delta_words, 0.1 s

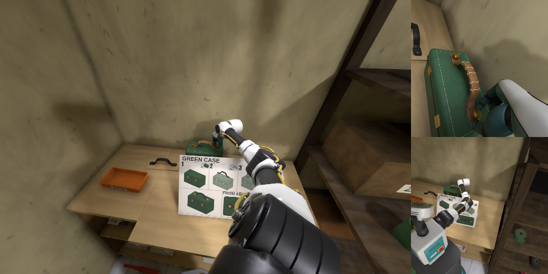R 73 623 730, 0 100 -1, -56 1 83, 6, tips 14 33 124, 16 63 126, 7 45 63, -10 43 56, -22 42 51. Base. Head -54 37. Camera 1568, 0 60 80, 100 0 0

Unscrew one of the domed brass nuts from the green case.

R near 1 cw 15 open 6t500495500i500505500m500500500r500499500l501499501 B500500500
